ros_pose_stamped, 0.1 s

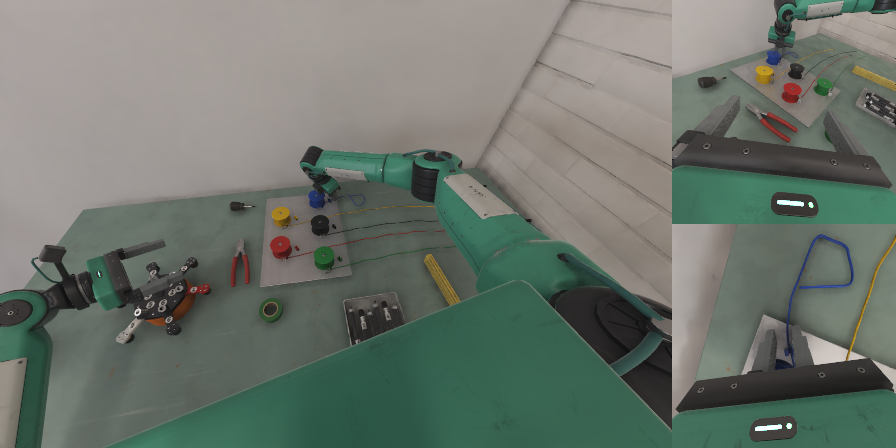R 752 -236 23, 12 -34 -93, -94 -35 0, 20. L 511 249 189, 39 -87 -30, -91 -41 1, 110. Base. Head -20 50. Camera 128 -25 640, 60 -22 -77, -34 -94 0
right_pose: {position: {x: 0.7520, y: -0.2364, z: 0.0225}, orientation: {x: 0.807, y: -0.562, z: 0.147, w: 0.106}}
right_gripper: {position: 0.0204}
left_pose: {position: {x: 0.5107, y: 0.2493, z: 0.1887}, orientation: {x: 0.679, y: -0.434, z: 0.494, w: 0.325}}
left_gripper: {position: 0.1100}
base: {forward: 0.0000, left: 0.0000, turn_left: 0.000}
head: {pan: -0.345, tilt: 0.874}

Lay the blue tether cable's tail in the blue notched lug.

right_pose: {position: {x: 0.7521, y: -0.2362, z: 0.0226}, orientation: {x: 0.806, y: -0.564, z: 0.148, w: 0.105}}
right_gripper: {position: 0.0297}
left_pose: {position: {x: 0.5108, y: 0.2492, z: 0.1886}, orientation: {x: 0.679, y: -0.434, z: 0.494, w: 0.325}}
head: {pan: -0.343, tilt: 0.875}
